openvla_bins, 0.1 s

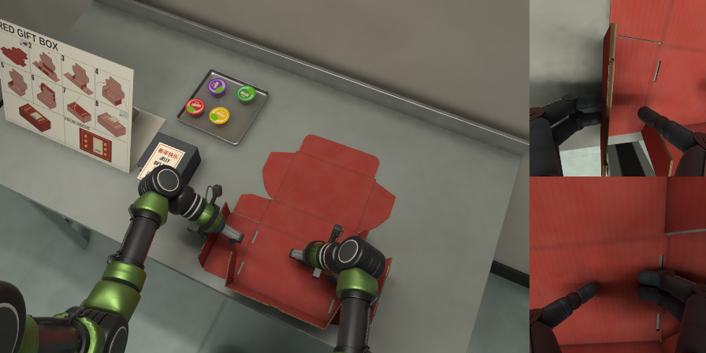R 132 225 1165, 4 39 92, 92 34 -19, 49, tips 0 -34 130, 12 32 131, -12 32 131. L -106 153 1179, 24 52 82, 89 23 -41, 44, tips 0 34 129, 12 -30 130, -12 -25 129. Base. Camera 1147, -2 -45 -89

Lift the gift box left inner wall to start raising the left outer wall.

128 128 128 128 128 128 130 128 128 128 128 128 128 128 128 128 130 127 121 131 131 126 101 128 128 128 128 128 128 128 125 129 128 128 128
